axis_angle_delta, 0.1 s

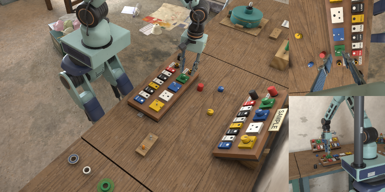R 451 152 97, 0 0 -100, -98 -19 0, 40. Base. Camera 770 -602 777, -41 54 -74, 79 61 2

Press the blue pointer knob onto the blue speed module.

position: 4.5 2.2 -0.2; rotation: 0.00 0.00 -1.00 4.0
base: 0.0 0.0 0.0
